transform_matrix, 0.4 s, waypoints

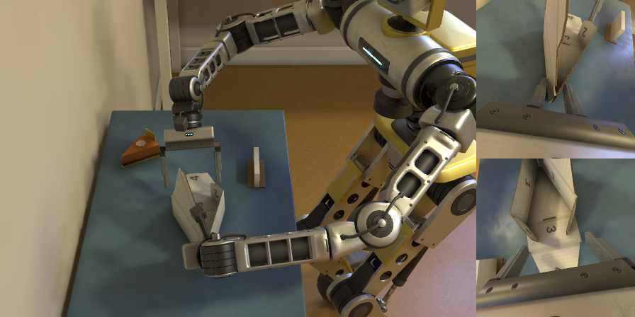R 502 -77 799, 15 56 -82, 97 -25 0, 107. L 546 124 788, -14 -73 -66, -98 19 0, 30. Base. Camera 870 1052 1835, -30 -71 -63, -92 39 0
right matrix: 0.204 0.968 0.146 0.502 0.790 -0.251 0.560 -0.077 0.579 0.001 -0.816 0.799; gripper: 0.107
left matrix: -0.127 -0.982 -0.143 0.546 -0.651 0.191 -0.735 0.124 0.749 0.000 -0.663 0.788; gripper: 0.030
base: 0.000 0.000 0.000

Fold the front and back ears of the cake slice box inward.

right matrix: 0.226 0.962 0.153 0.502 0.789 -0.273 0.551 -0.064 0.572 -0.004 -0.820 0.798; gripper: 0.108
left matrix: -0.125 -0.982 -0.142 0.545 -0.656 0.189 -0.731 0.124 0.744 0.002 -0.668 0.785; gripper: 0.024
